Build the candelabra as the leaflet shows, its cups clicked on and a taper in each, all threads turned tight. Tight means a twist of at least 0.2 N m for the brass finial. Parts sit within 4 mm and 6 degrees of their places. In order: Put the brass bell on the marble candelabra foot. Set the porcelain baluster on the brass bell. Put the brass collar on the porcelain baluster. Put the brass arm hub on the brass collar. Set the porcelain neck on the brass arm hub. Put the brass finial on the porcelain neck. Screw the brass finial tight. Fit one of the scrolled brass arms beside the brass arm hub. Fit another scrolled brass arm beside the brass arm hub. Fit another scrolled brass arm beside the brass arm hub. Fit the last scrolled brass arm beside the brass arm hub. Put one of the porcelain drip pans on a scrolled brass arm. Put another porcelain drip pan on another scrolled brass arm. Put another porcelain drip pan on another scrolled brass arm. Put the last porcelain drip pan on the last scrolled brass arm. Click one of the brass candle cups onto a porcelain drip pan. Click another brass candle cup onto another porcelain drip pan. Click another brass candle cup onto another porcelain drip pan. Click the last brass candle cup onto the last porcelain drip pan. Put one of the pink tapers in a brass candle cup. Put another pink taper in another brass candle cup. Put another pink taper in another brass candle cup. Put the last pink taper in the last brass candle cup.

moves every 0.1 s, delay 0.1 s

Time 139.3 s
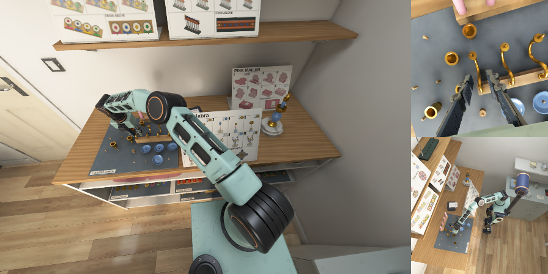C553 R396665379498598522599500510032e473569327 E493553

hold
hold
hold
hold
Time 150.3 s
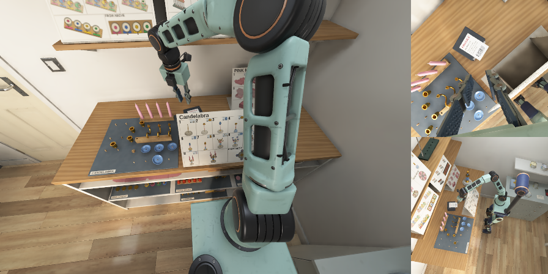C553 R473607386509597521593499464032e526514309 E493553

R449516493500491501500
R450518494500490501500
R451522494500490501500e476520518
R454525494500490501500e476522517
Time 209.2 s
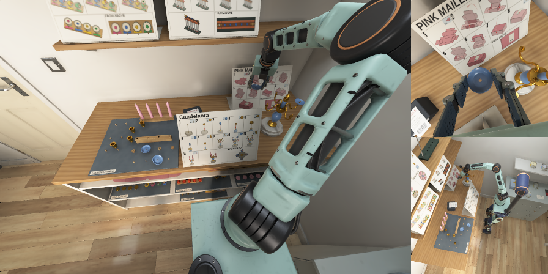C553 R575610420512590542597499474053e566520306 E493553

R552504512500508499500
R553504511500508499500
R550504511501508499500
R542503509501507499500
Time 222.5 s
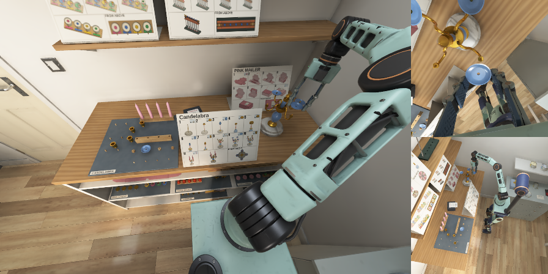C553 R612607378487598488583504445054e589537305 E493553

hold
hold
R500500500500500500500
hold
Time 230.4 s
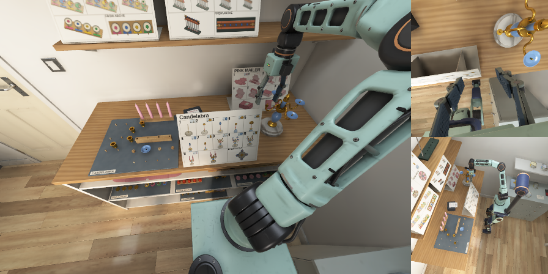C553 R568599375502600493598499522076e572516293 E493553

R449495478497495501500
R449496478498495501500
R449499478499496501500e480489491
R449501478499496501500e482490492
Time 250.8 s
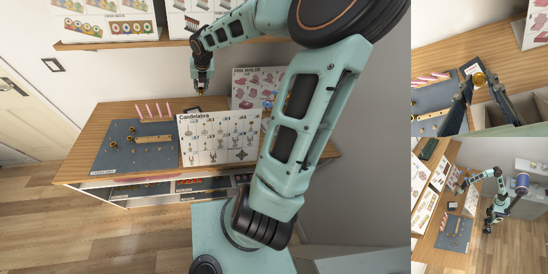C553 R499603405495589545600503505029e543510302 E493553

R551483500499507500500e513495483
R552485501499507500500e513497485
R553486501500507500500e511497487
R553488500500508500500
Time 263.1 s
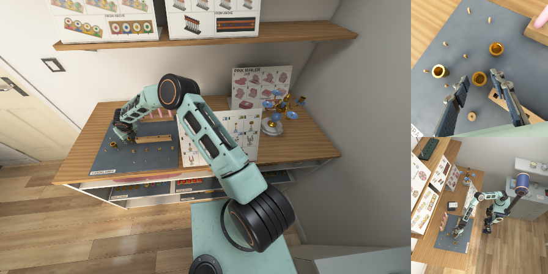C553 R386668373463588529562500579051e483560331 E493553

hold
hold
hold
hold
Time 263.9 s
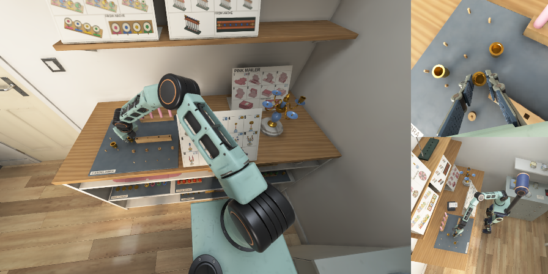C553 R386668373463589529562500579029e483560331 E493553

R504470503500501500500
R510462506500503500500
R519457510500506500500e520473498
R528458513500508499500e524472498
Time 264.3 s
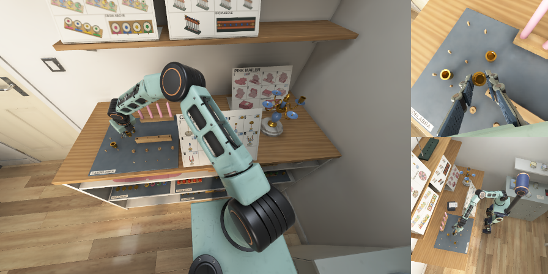C553 R389654375464588530564500577029e487552330 E493553

R536462516499509499500
R540467515499510499500
R544473515500510500500
R548478514500510500500
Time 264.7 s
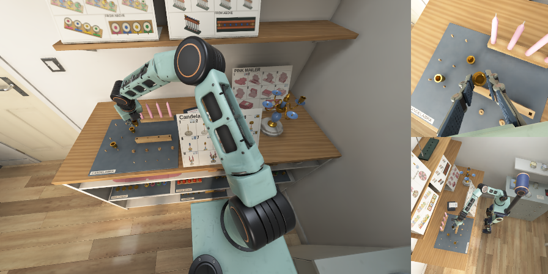C553 R405638381469589535575500567029e498539328 E493553

R551485513499509499500
R553489513499509499500e529480492
R552491512500509499500e529482492
R554491513500509499500e527483490
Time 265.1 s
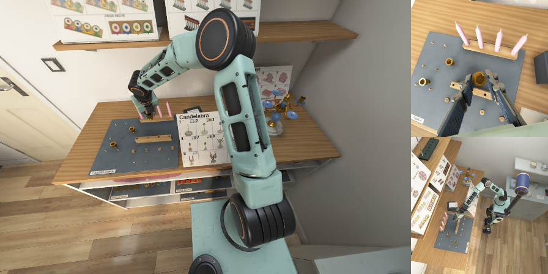C553 R428632387474589539583500555029e511528323 E493553

R554492512499509499500e525484489
R553492512499509499500e525486488
R553492512500508499500e524487488
R553492512500508499500e523488488
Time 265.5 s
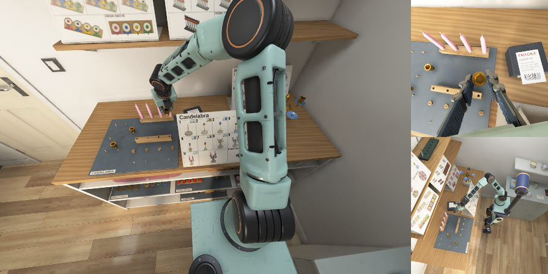C553 R451628392480589541590500544029e523520318 E493553

R553491512500509499500e522489488
R553491512499509499500e521491488
R553492512499509499500e520493488
R553492512500509499500e519494488
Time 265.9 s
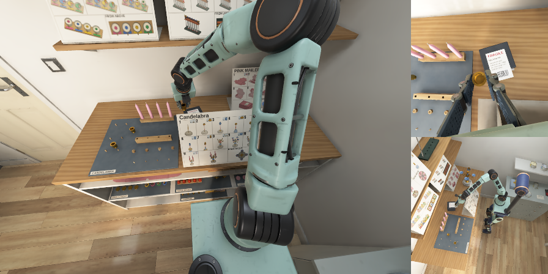C553 R475624397486589543595499532029e533516313 E493553

R552491512500509500500
R553491512500509500500
R552492512500508499500
R553492512500509499500
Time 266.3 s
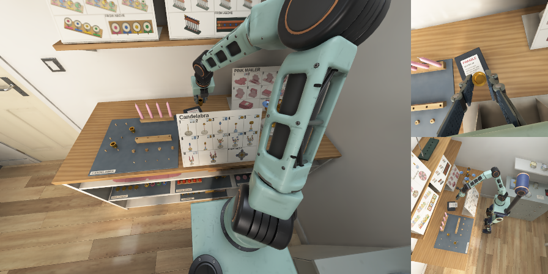C553 R498621402492589544598499519029e541513307 E493553

R553491512500509499500
R553491512500509499500e518500495
R553492511500509500500
R554492512500509500500
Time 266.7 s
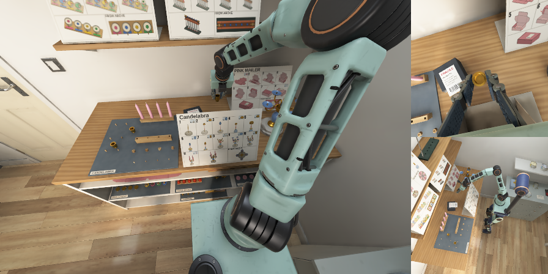C553 R521617407499589545600498505029e549512304 E493553

R553493512499508499500
R553493512499509499500
R554494512500509500500
R554494512501509500500
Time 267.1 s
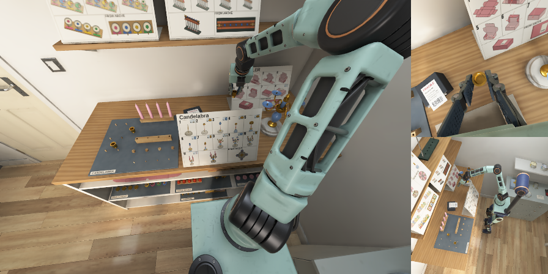C553 R545614412505590543600498492029e556514303 E493553

R554495512500509499500e517509504
R553495512500509499500
R552496512500509499500
R553496513500509499500
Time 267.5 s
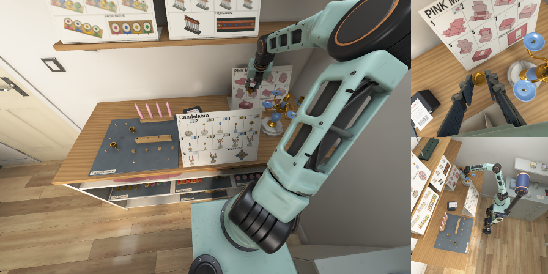C553 R568612418511590542598498479029e563518305 E493553

R553497513500509500500
R555498512501509500500
R554498512501508499500e517519511
R552498512500508499500e516522513
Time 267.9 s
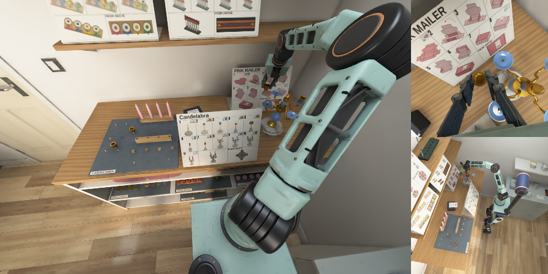C553 R592611423516590540594498466029e570525310 E493553

R541499510500507499500e511519512
R530499507501506499500
R515499504
hold
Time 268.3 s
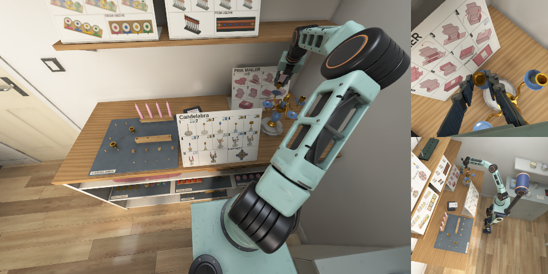C553 R609610427520590538591498458029e576533315 E493553

hold
hold
R500507498
R501515497499500500500
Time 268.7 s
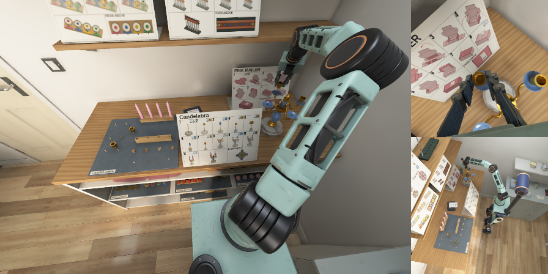C553 R609610427521590539591497458029e576533315 E493553

R501515497
R500512498
R500509499
R500507500
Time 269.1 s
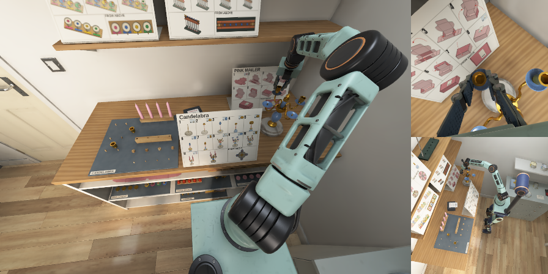C553 R609616426521590538590497457029e576534316 E493553

R500504500
hold
hold
R500503500
R500506500
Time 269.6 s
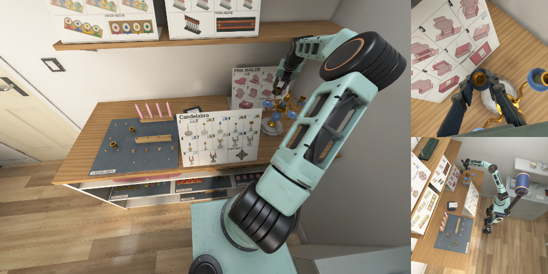C553 R609618426521590538590497458029e577535316 E493553

R500508499
R500510499
R500512498499500500500
R500514498
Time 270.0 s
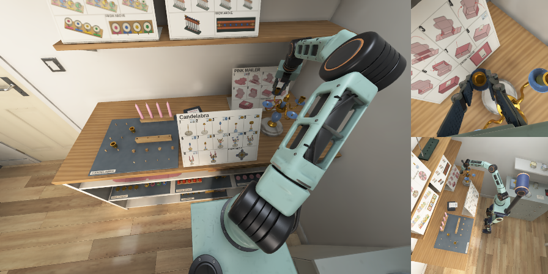C553 R609619426521590539591497458029e577535316 E493553

hold
hold
hold
hold
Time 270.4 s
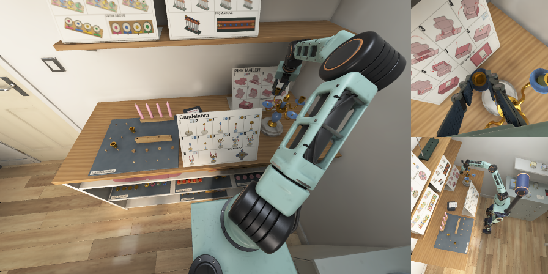C553 R609620427522589539591497458029e577535316 E493553

R500508497
R500504497
R501501498
R500499498499501500516
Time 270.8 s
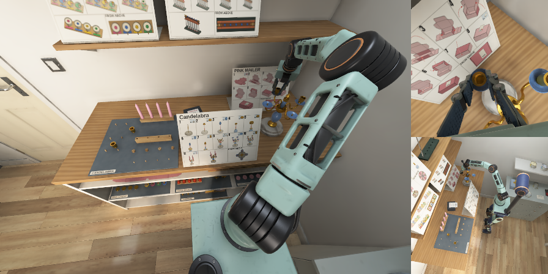C553 R609619426521590539591497458029e576534316 E493553

R500500499499500500500
R500499500
hold
hold
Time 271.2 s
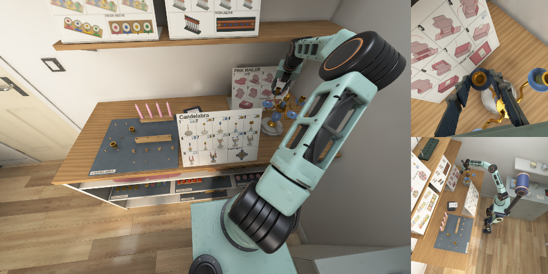C553 R609619426521590538591497458045e576535316 E493553

hold
R496488495500500500506
R489477490
R473478487501497500500
R458488488500494500500e488478484
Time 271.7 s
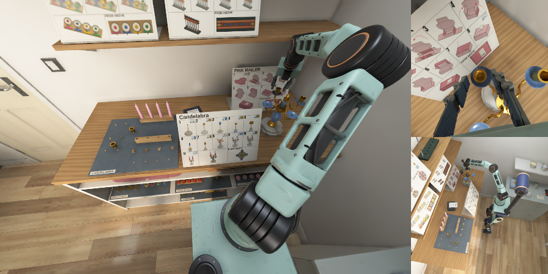C553 R607614424521590538591497458051e574531313 E493553

R450496491500493500500e486481488
R446500492500493501500e484483491
R446502492500493501500e483486493
R447503492500493500500e484488494
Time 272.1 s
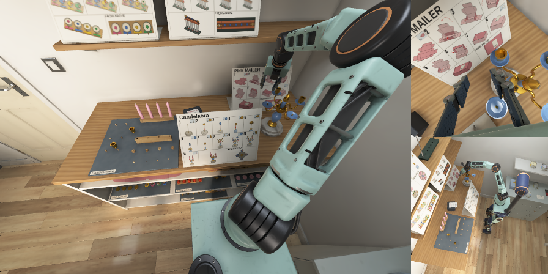C553 R586611419517590541594497467051e568522307 E493553

R447504492499492500500e484490495
R447504492499492501500e484491497
R447504492500493501500e484492497
R447503492500493501500
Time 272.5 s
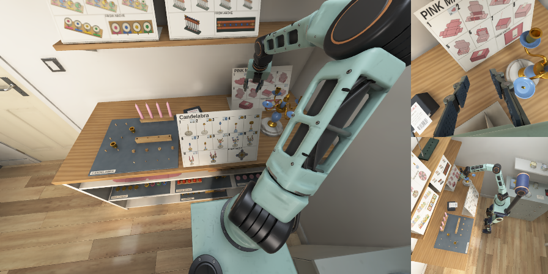C553 R563613416512590542597497478051e560517305 E493553

R447504492500492501500
R447504492500492501500
R447505492500493500500
R447504492500493500500
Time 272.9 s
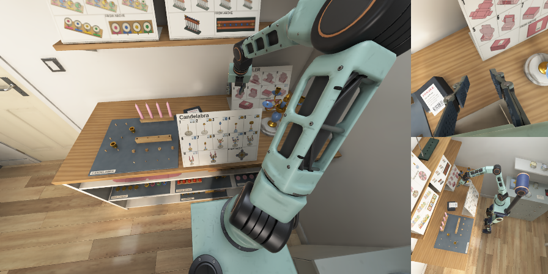C553 R539614412507590544599498489051e552514304 E493553

R447505492500493501500e488500505
R447505492500492501500
R447505492500492501500
R447505492500493501500
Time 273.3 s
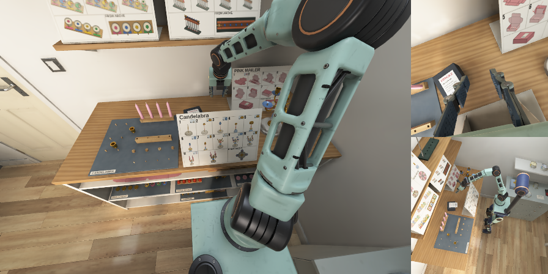C553 R515616409502589545600498500051e545513306 E493553

R447506492500493501500
R446507492500492500500
R447508491500492500500e484507512
R448509491500492501500
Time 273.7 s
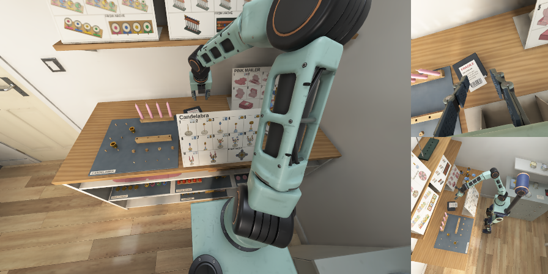C553 R492619405497589545599498511051e537514310 E493553

R448510492500493501500
R448511493501493501500
R447513492501492501500
R449513492500492501500
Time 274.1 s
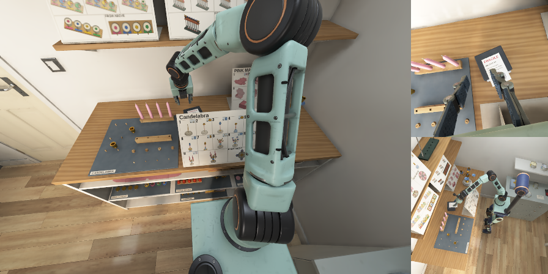C553 R469623402491589544598499522051e528518316 E493553

R449514491500492501500e478516515
R449516491501492501500e477517515
R449517492501493501500
R450518492500493501500
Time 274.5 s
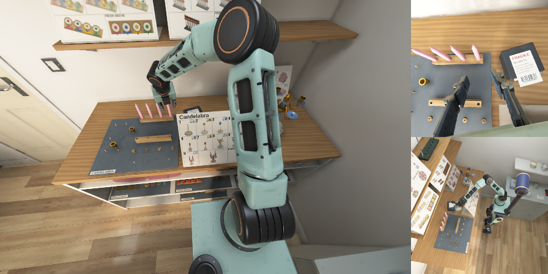C553 R446630398486589543594499534051e518525322 E493553

R451519492500492500500
R452520492501492501500
R452521492501493501500
R452522492500493501500e472529510
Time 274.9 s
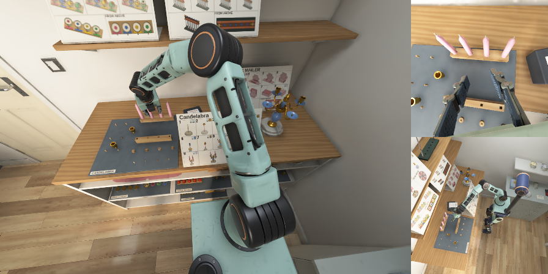C553 R425638395481589541590499544051e505535327 E493553

R452523492500492501500e473532509
R454524493501492501500e472532505
R453524492501492501500e470534503
R454523493501493501500
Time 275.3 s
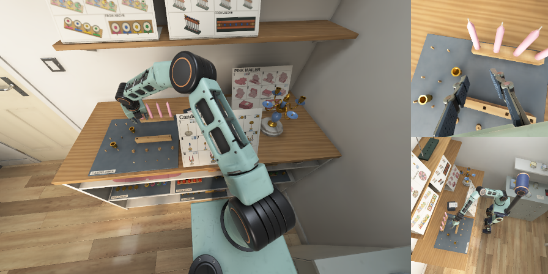C553 R403648392476589538584500554051e492548331 E493553

R463519495501494501500
R473514496501496501500
R486506498
R496501500500499501500
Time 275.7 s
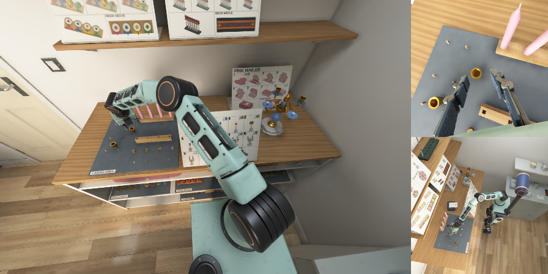C553 R387657389473589537579499561051e481562330 E493553

hold
hold
R497509503
R496518505501500501500
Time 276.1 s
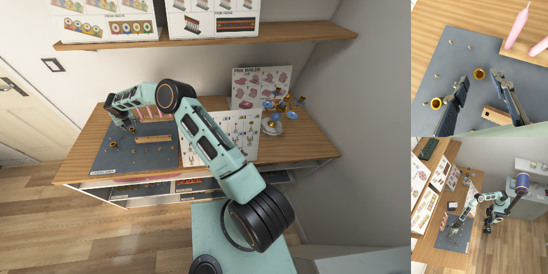C553 R386657389472589536579500562051e480563330 E493553

R495521505
R496517505
R497514504
R498512504
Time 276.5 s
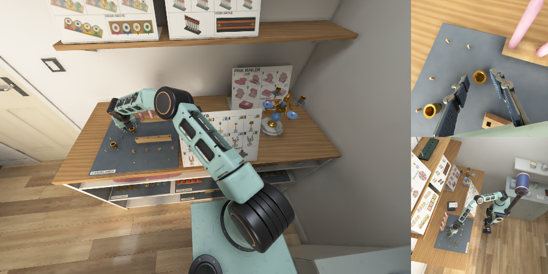C553 R384665391471588537579500562051e477570331 E493553

R499507502
hold
hold
R500500500500500500468
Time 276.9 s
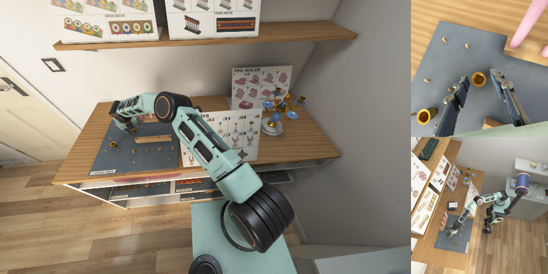C553 R383668392471588537579500562051e476573331 E493553

hold
hold
hold
hold
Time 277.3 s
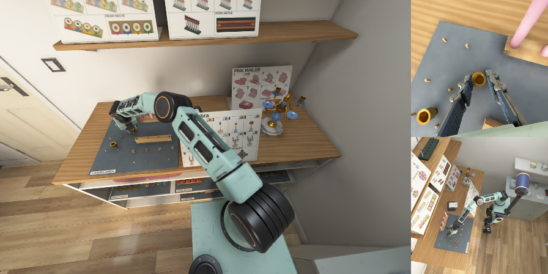C553 R383669392471588537579500562029e476573331 E493553

R500500500
hold
hold
R500492500
